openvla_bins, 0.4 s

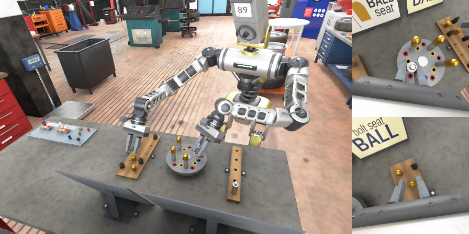R -197 148 881, -23 97 2, -89 -22 40, 31. L 92 140 808, -44 87 22, -54 -45 71, 19. Base. Camera 680, -5 -83 -56

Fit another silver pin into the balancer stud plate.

127 131 130 128 128 128 71 128 134 132 128 129 128 0 128 128 128
